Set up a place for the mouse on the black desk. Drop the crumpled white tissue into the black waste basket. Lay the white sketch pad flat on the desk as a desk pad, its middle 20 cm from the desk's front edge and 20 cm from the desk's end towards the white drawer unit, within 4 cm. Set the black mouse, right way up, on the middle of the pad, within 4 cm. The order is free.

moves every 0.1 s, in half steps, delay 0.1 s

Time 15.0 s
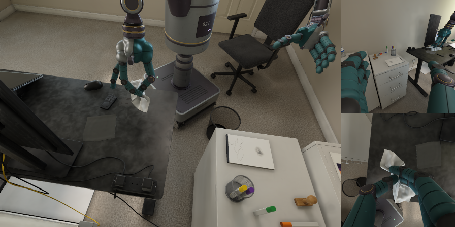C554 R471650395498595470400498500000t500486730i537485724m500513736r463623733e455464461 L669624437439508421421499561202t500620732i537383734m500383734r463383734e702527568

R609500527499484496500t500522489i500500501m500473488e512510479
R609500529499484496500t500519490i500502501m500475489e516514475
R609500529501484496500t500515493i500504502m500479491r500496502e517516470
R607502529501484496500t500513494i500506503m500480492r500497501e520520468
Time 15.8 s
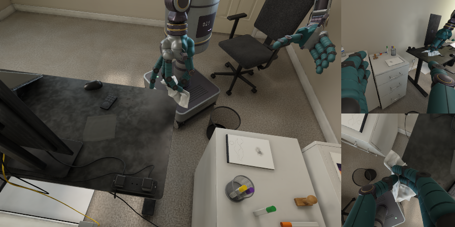C554 R518652406506595471403499477000t500486730i537494730m500513736r463621734e462470450 L669624437439508421421499561202t500620732i537383734m500383734r463383734e702527568

R602516536500484498500r500502499e537544448
R600520536500484498500m500485494e540552444
R600524536500484498500e544558441
R598530535500484498500e548564440
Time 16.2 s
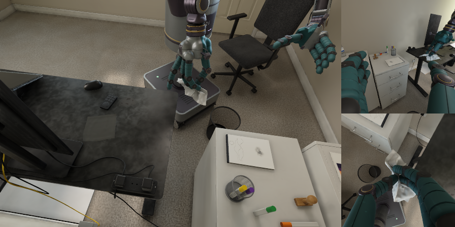C554 R540656413509595471406499466000t500486730i537495730m500513736r463623733e470478439 L669624437439508421421499561202t500620732i537383734m500383734r463383734e702527568

R596536537500484498500t500511495i500498499m500483493e550570442
R593540540501484496500t500514494i500496498m500480492e555576447
R591546540499484496500t500516493i500494497m500478491e562580448
R587550539500482498500t500519491i500493496m500476489e562586450
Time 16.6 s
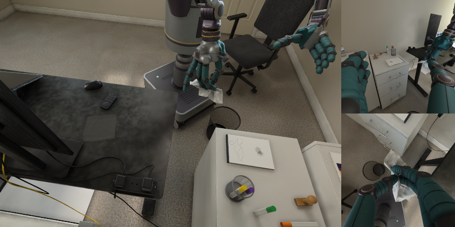C554 R561665420513595473411500455000t500486730i537492729m500513736r463624733e482492427 L669624437439508421421499561202t500620732i537383734m500383734r463383734e702527568

R583556540500482498500t500521489i500493496m500474488
R578560538500484498500t500522489m500472488
R577564541500486498500
R572568539500486498500e564594472
